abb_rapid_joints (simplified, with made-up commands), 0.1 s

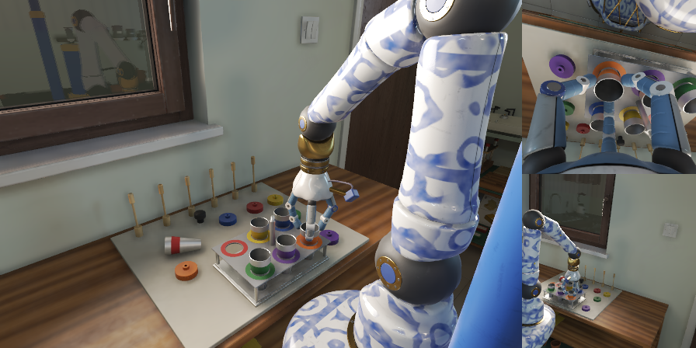R joints 17 -3 1 137 0 46 -88, 326 -76 100, 0 0 -100, 32 95 0, 41, tips 0 -29 146, 25 14 146, -25 14 146. Torso joints 430. Base. Camera -76 410 522, 69 -59 -42, -65 -76 0
MoveAbsJ [17.2,-3.2,1.1,136.9,0.4,46.5,-87.6], v10, fine, tool0;
g_MoveTo 41.4;
Set_thumb [0.0,-29.3,146.0];
Set_index [24.7,14.3,146.0];
Set_middle [-24.6,13.9,146.2];
Set_torso [429.8];
Set_base [0.0,0.0,0.0];

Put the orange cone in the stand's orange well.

g_MoveTo 52.4;
Set_thumb [0.0,-34.9,146.0];
Set_index [30.2,17.3,146.0];
Set_middle [-30.5,16.9,146.2];
